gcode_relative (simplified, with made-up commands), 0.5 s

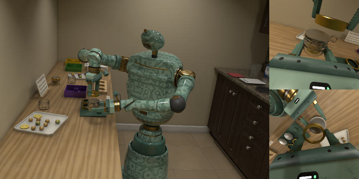R 531 -141 1080, -1 -1 -100, 98 20 -1, 72. L 544 -125 994, 62 -78 -12, -78 -62 1, 63. Base. Camera 1626 759 1596, -82 -47 -32, -52 85 10

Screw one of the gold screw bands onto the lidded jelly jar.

T1 G91 G1 X9.9 Y13.1 Z0.4 A0.0 B0.1 C1.4 S61.7
T2 G91 G1 X0.0 Y0.0 Z0.0 A0.0 B0.0 C0.0 S53.4
